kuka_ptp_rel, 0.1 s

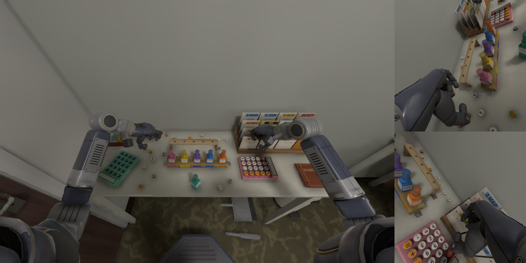R joints 67 51 -72 95 57 -71 -10, 519 -281 152, 0 0 -100, 91 42 0, 15, tips 18 25 107, 17 67 108, 7 44 74, -10 41 66, -21 39 60. L joints 50 42 -51 90 58 -84 -38, 520 214 153, 2 0 -100, -63 77 -1, 24, tips 16 -20 107, 16 -74 108, 6 -44 74, -10 -40 66, -22 -39 60. Torso joints 633. Base. Head 0 48. Camera 112 0 693, 67 0 -74, 0 -100 0

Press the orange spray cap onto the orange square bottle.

R: GRIP(15.1)
L: PTP_REL {A1 1.22, A2 0.72, A3 0.99, A4 -1.71, A5 1.22, A6 -0.89, A7 -2.55}
L: GRIP(25.0)
